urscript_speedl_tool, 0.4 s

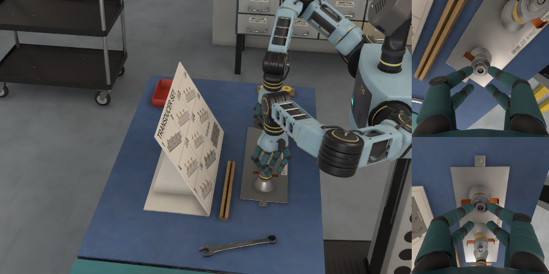R 225 1075 1605, 0 100 0, 99 0 -12, 23, tips 19 -20 131, 19 20 131, -19 20 131, -19 -20 131. L 208 1076 1369, 0 100 0, 86 0 51, 24, tips 19 20 131, 19 -20 131, -19 -20 131, -19 19 131. Base. Camera 1164, 1 58 82, 100 -2 0

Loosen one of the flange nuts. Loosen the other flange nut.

speedl(in_tool([0.017, -0.037, -0.001, 0.02, 0.00, 2.08]), a=5) # right
rq_move(202) # right
set_thumb([0.000, 0.000, 0.000]) # right
set_index([0.000, 0.000, 0.000]) # right
set_middle([0.000, 0.000, 0.000]) # right
set_ring([0.000, 0.000, 0.000]) # right
speedl(in_tool([0.013, -0.033, 0.002, 0.00, 0.00, 2.10]), a=5) # left
rq_move(201) # left
set_thumb([0.000, 0.000, 0.000]) # left
set_index([0.000, 0.000, 0.000]) # left
set_middle([0.000, 0.000, 0.000]) # left
set_ring([0.000, 0.000, 0.000]) # left
set_base([0.000, 0.000, 0.000])
